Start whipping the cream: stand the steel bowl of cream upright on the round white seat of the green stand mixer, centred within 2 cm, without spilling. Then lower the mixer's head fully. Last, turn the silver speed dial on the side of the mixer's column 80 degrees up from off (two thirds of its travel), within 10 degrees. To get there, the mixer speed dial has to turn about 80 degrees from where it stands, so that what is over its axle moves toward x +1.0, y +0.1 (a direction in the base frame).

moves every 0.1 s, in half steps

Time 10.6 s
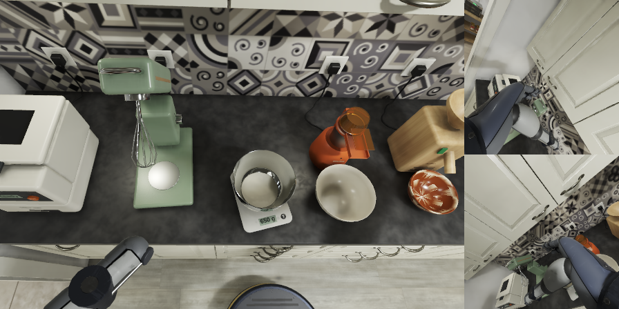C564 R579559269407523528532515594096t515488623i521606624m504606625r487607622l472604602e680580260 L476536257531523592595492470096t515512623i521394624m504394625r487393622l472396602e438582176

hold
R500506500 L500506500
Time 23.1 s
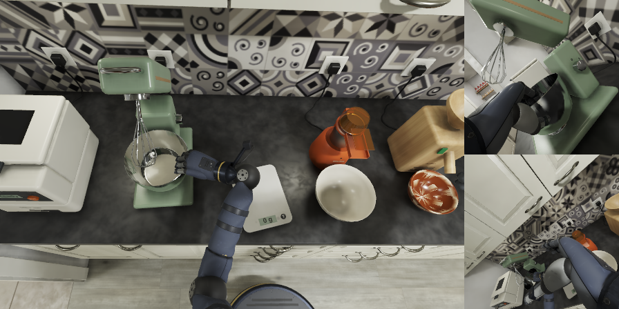C564 R579574269407523528532515594096t515488623i521606624m504606625r487607622l472604602e680595260 L473691336447583519578556472014t515470624i520439625m505444622r488442621l473431609e494688246

L508460498t500512500m499485502r500485500l500489500
L515436505503504505500t500506500i500492500m499487502r500489500l500496500e496484521
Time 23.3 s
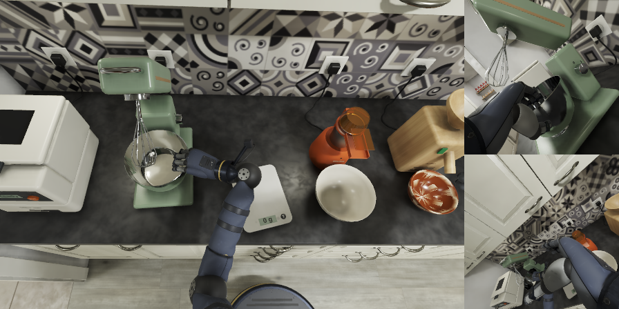C564 R579574269407523528532515594096t515488623i521606624m504606625r487607622l472604602e680595260 L474686336447582519578557472037t515481624i520425625m505432624r488429621l473422609e494687247

L525422511507508513500e493482526
L530418518510512520500m500495501e495482524
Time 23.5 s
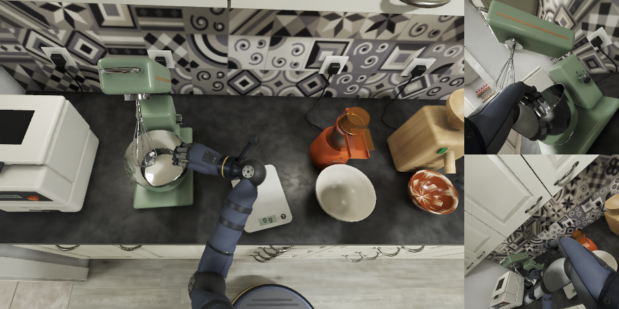C564 R579574269407523528532515594096t515488623i521606624m504606625r487607622l472604602e680595260 L476678337444579523574561472043t515482624i521423625m504426625r488424622l473421609e493685249

L533420520513516526500e492484520
L528414515513520526500e480484512
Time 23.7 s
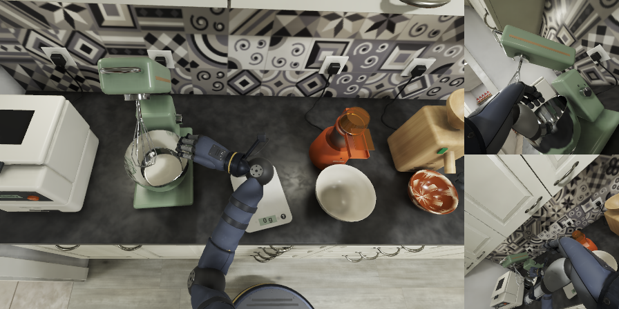C564 R579574269407523528532515594096t515488623i521606624m504606625r487607622l472604602e680595260 L480669340438573530566569471044t515483624i521424625m504424625r488423621l473421609e492683252

L518408507513524524500
L505402495511526522500
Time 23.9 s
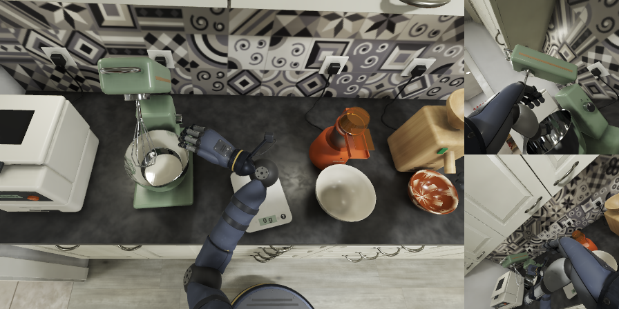C564 R579574269407523528532515594096t515488623i521606624m504606625r487607622l472604602e680595260 L482659341435565539557576469044t515483624i521424625m504424625r488423621l473421609e489682252

L493398485508528519500
L483398475507530513500e436478487
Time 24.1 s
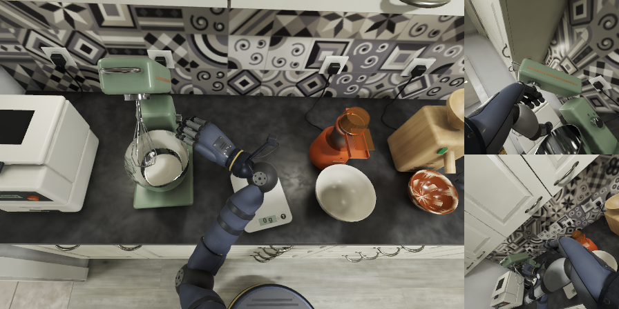C564 R579574269407523528532515594096t515488623i521606624m504606625r487607622l472604602e680596260 L481647340434559547548581465044t515483624i521424625m504424625r488423621l473421609e484680252

L476402470506532509500e427474482
L466404466504532507500e426470478
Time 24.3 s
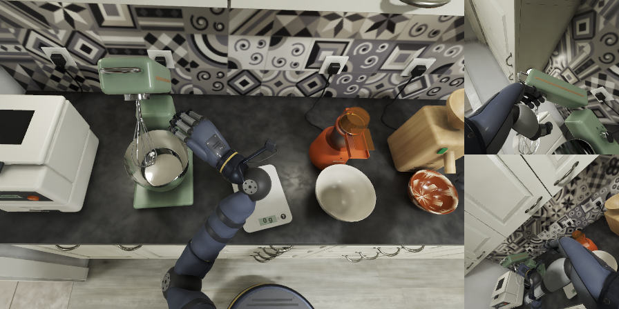C564 R579574269407523528532515594096t515488623i521606624m504606625r487607622l472604602e680595260 L479636337439556556540583462044t515483624i521424625m504424625r488423621l473421609e476677250

L460406463501532504500e426466476
L454408463500534502500e423458471
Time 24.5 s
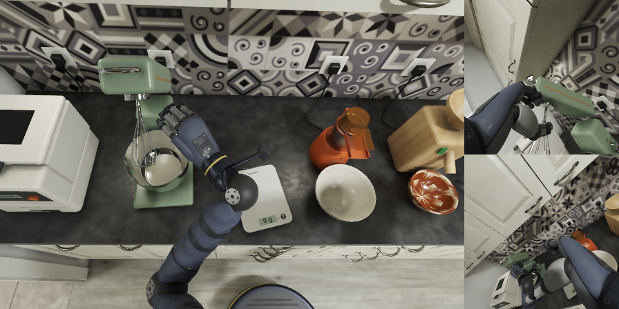C564 R579574269407523528532515594096t515488623i521606624m504606625r487607622l472604602e680595260 L475626333445554563534584457044t515483624i521424625m504424625r488423621l473421609e468673247

L450410463500534500500e419452465
L445414468500534498500
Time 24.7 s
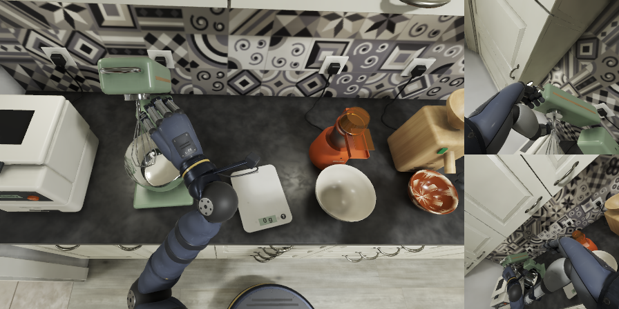C564 R579574269407523528532515594096t515488623i521606624m504606625r487607622l472604602e680595260 L470616330453554570528584453044t515483624i521424625m504424625r488423621l473421609e460668244

L442420475499536496500
L442428487497538495500
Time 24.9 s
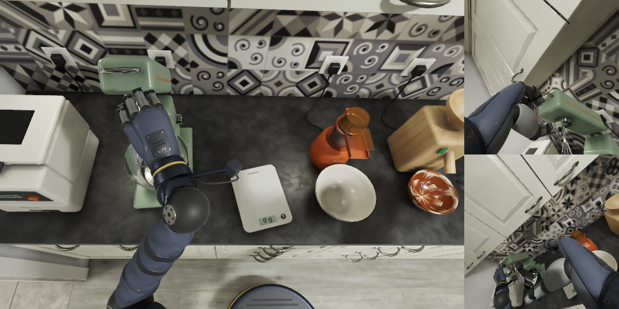C564 R579574269407523528532515594096t515488623i521606624m504606625r487607622l472604602e680595260 L464607327463555575522584450044t515483624i521424625m504424625r488423621l473421609e452662239

L445436501495538495500
L451450528493536495500
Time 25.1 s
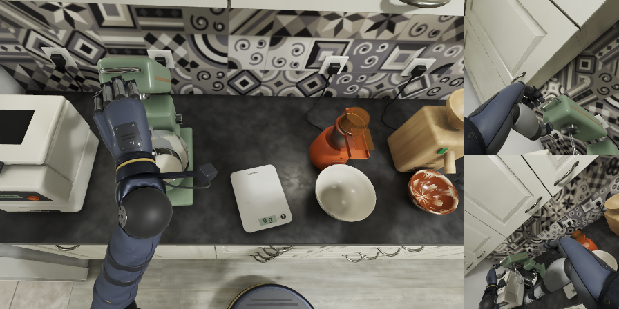C564 R579574269407523528532514594096t515488623i521606624m504606625r487607622l472604602e680595260 L458600327475557578516582445044t515483624i521424625m504424625r488423621l473421609e446656235

L457464552493534495500
L470482561493528497500
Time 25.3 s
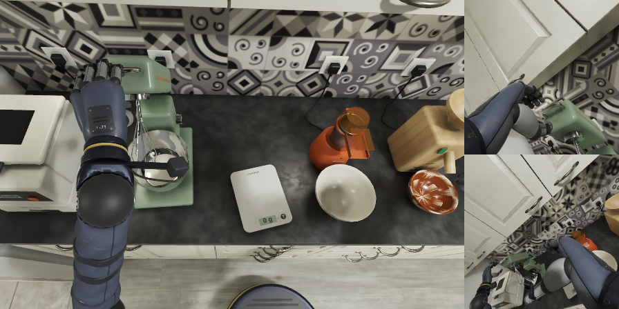C564 R579574268407523528532514594096t515488623i521606624m504606625r487607622l472604602e680595260 L453596332486560579510580441044t515483624i521424625m504424625r488423621l473421609e443650235

L481494557496520499500
L493500536
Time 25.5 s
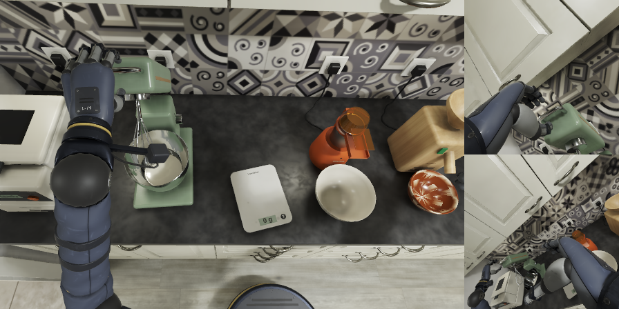C564 R579574269407523528532515594096t515488623i521606624m504606625r487607622l472604602e680595260 L451595338492561579506579439044t515483624i521424625m504424625r488423621l473421609e442647237

hold
hold
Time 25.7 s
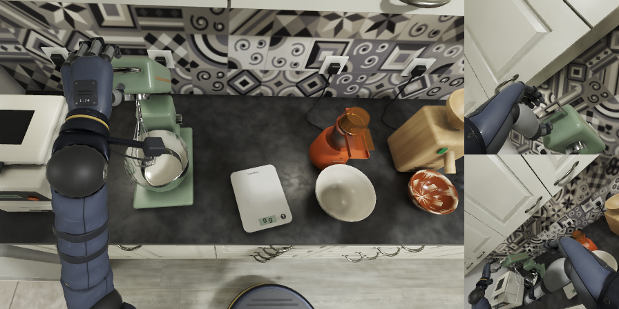C564 R579574269407523528532515594096t515488623i521606624m504606625r487607622l472604602e680595260 L451595340493561579505579439044t515483624i521424625m504424625r488423621l473421609e443647238

hold
hold
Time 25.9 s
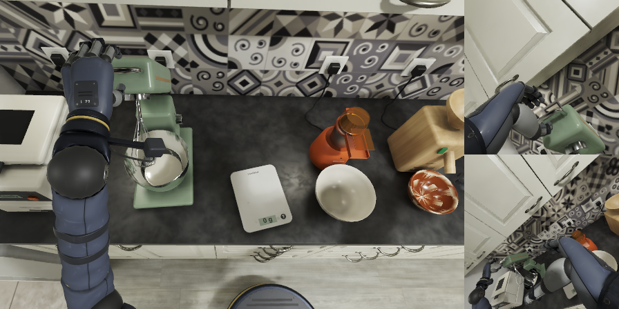C564 R579574269407523528532514594096t515488623i521606624m504606625r487607622l472604602e680595260 L451595339493561579505579439044t515483624i521424625m504424625r488423621l473421609e443647238

L500502502
L501504504
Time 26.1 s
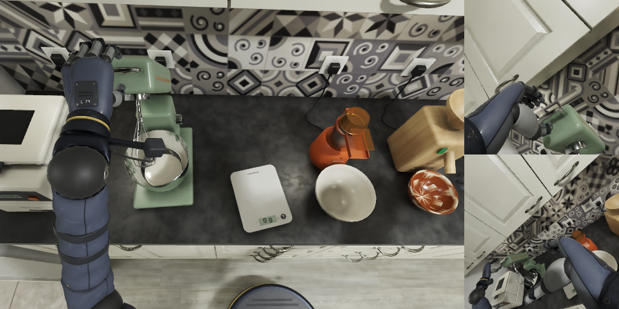C564 R579574269407523528532515594096t515488623i521606624m504606625r487607622l472604602e680595260 L451595340493561579505579439044t515483624i521424625m504424625r488423621l473421609e443647238

hold
hold
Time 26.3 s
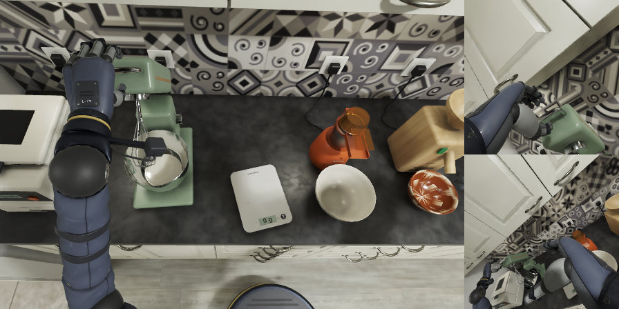C564 R579574269407523528532515594096t515488623i521606624m504606625r487607622l472604602e680595260 L451595340493561579505579439044t515483624i521424625m504424625r488423621l473421609e443647238

hold
L501510514t500495500i500504500m500505500r500505500l500504500
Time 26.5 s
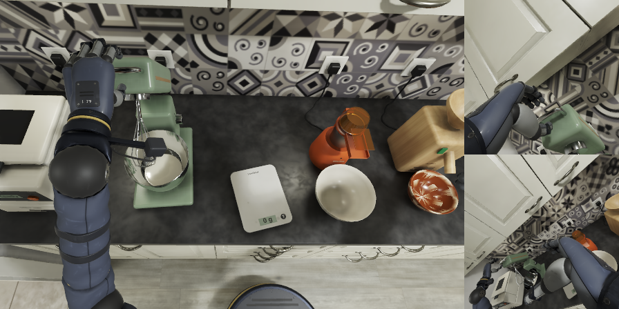C564 R579574269407523528532515594096t515488623i521606624m504606625r487607622l472604602e680595260 L451595340493561579505579439044t515483624i521424625m504424625r488423621l473421609e443647238

L500522529
L498524531500502500500t500495500m500505500r500505500l500504500
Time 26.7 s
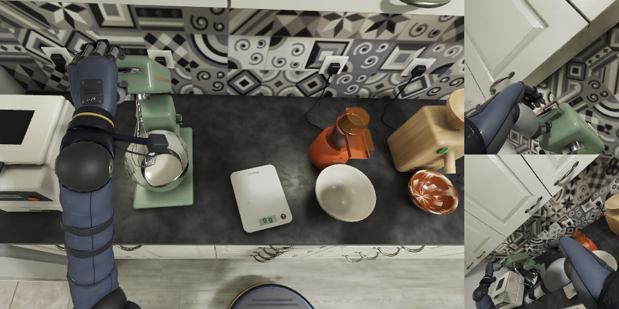C564 R579574269407523528532515594096t515488623i521606624m504606625r487607622l472604602e680595260 L451598344493561579505579439036t515479624i521427625m504428625r488427621l473424609e444648239

L499520527t500496500i500503500m500505500r500505500l500504500
L501512514t500497500i500503501m500505500r500505500l500504500
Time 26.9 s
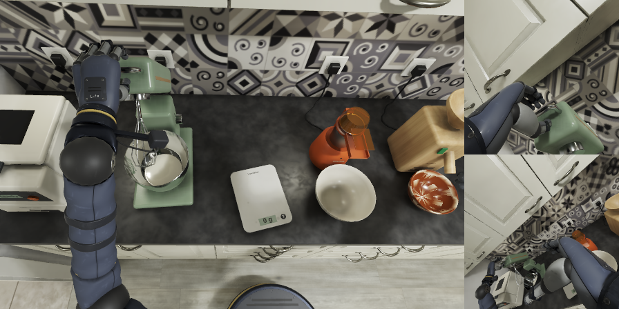C564 R579574269407523528532515594096t515488623i521606624m504606625r487607622l472604602e680595260 L451600347494561579505579439032t515477624i521428625m504431625r488430622l473427609e445649240

Lt500497500i500503501m500505500r500505500l500505500
Lt500497500i500504500m500505500r500505500l500505500
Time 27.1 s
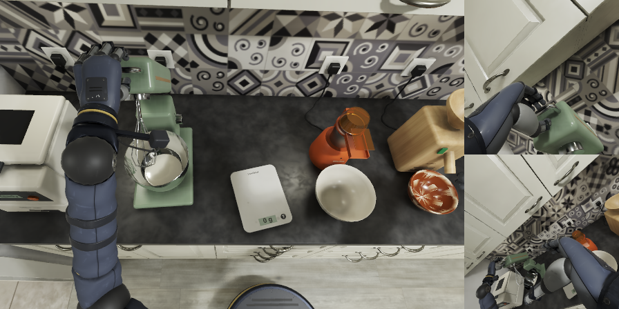C564 R579574269407523528532515594096t515488623i521606624m504606625r487607622l472604602e680595260 L451600346494561579505579439028t515475624i521430626m504434625r488433621l473430609e445649241

Lt500497500i500506500m500505500r500505500l500505500
Lt500496500i500506500m500505500r500505500l500505500
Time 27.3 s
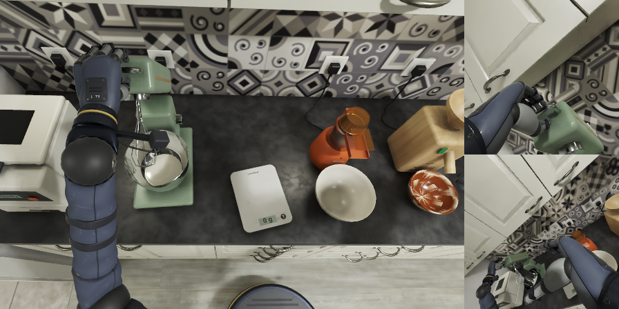C564 R579574269407523528532514594096t515488623i521606624m504606625r487607622l472604602e680595260 L451600346494561579505579439022t515473624i521434626m504437625r488436622l473433609e445649241

Lt500496500i500505500m500505500r500505500l500505500
Lt500496500i500506500m500505500r500505500l500505500
